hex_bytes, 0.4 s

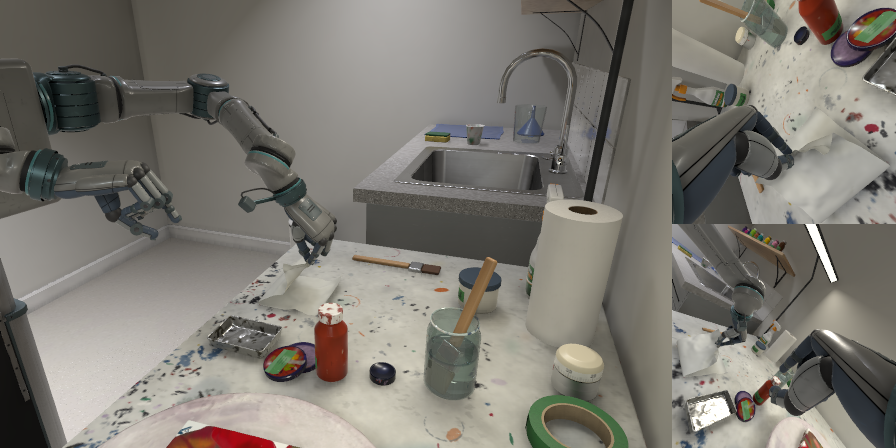R -252 225 586, 48 86 14, 82 -51 27, 9, tips 15 28 122, 15 67 123, 6 37 87, -9 32 78, -19 32 71. L -57 391 802, -10 93 36, -87 -26 41, 0, tips 12 -41 123, 18 -51 120, 7 -33 71, -8 -29 64, -17 -31 57. Camera 476, -1 37 93, 100 2 0

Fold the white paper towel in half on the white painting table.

800801800800800800E7080080080080080080080080080080080080080080080086A6949725578568E0FF7800800800800800800800800800800800800800800800
